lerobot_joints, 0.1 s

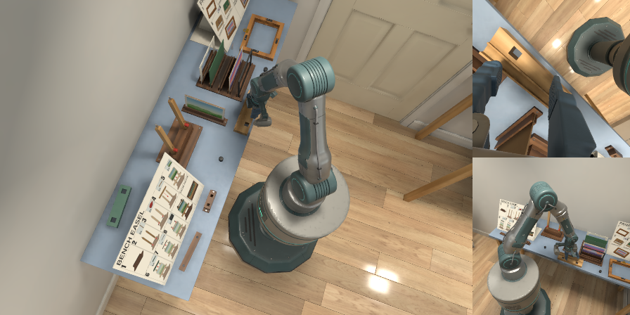R joints 68 27 129 0 24 -75, 182 -380 63, 0 0 -100, -12 99 0, 78. Torso joints 130. Base. Camera 428 329 1525, -10 -33 -94, -99 5 9
{"j1.pos": 68.3, "j2.pos": 27.0, "j3.pos": 129.2, "j4.pos": 0.0, "j5.pos": 23.6, "j6.pos": -75.2, "grip.pos": 87, "t1.pos": 129.7, "forward.pos": 0.0, "left.pos": 0.0, "turn_left.pos": 0.0}

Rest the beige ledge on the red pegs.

{"j1.pos": 67.9, "j2.pos": 26.4, "j3.pos": 128.4, "j4.pos": -0.2, "j5.pos": 25.2, "j6.pos": -64.6, "grip.pos": 87, "t1.pos": 129.7, "forward.pos": 0.0, "left.pos": 0.0, "turn_left.pos": 0.0}
